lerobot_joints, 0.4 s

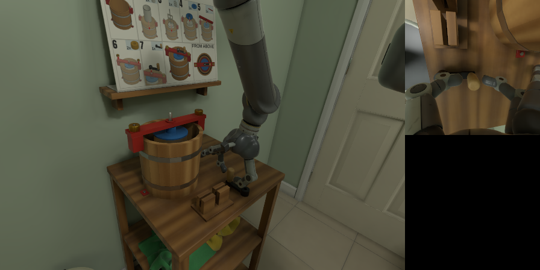R joints -45 79 -34 119 110 53 -108, 462 98 30, 12 17 -98, 99 10 14, 39, tips 0 -32 158, 30 124 157, 0 30 160, -30 125 157. Torso joints 895. Base. Camera 56 491 438, 75 -51 -42, -54 -84 5
{"j1.pos": -45.5, "j2.pos": 78.6, "j3.pos": -34.3, "j4.pos": 118.8, "j5.pos": 110.2, "j6.pos": 53.0, "j7.pos": -108.1, "grip.pos": 26, "thumb_x.pos": 0.0, "thumb_y.pos": -32.3, "thumb_z.pos": 157.9, "index_x.pos": 30.3, "index_y.pos": 124.2, "index_z.pos": 157.2, "middle_x.pos": 0.0, "middle_y.pos": 29.9, "middle_z.pos": 160.3, "ring_x.pos": -30.3, "ring_y.pos": 124.6, "ring_z.pos": 156.9, "t1.pos": 895.1, "forward.pos": 0.0, "left.pos": 0.0, "turn_left.pos": 0.0}

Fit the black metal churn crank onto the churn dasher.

{"j1.pos": -45.6, "j2.pos": 78.7, "j3.pos": -34.3, "j4.pos": 118.9, "j5.pos": 110.4, "j6.pos": 53.1, "j7.pos": -108.3, "grip.pos": 18, "thumb_x.pos": 0.0, "thumb_y.pos": -26.8, "thumb_z.pos": 157.9, "index_x.pos": 30.3, "index_y.pos": 124.2, "index_z.pos": 157.2, "middle_x.pos": 0.0, "middle_y.pos": 25.4, "middle_z.pos": 160.3, "ring_x.pos": -30.3, "ring_y.pos": 124.9, "ring_z.pos": 157.4, "t1.pos": 895.1, "forward.pos": 0.1, "left.pos": 0.0, "turn_left.pos": 0.0}
